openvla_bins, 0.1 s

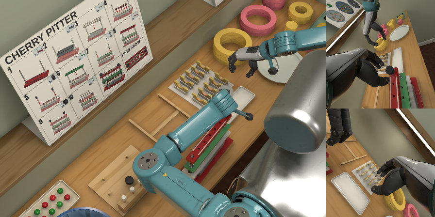R 281 -134 1542, -6 55 83, -88 -42 21, 41, tips 15 19 125, 24 75 125, 7 75 126. L 204 0 1440, 1 51 86, -15 85 -51, 38, tips 15 -21 124, 23 -73 126, 6 -73 125. Base. Camera 1383, 0 -58 -82

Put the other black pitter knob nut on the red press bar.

128 128 128 128 128 128 111 128 128 128 128 128 128 128 128 128 112 131 127 128 128 128 101 128 128 128 128 128 128 128 128 128 128 128 128
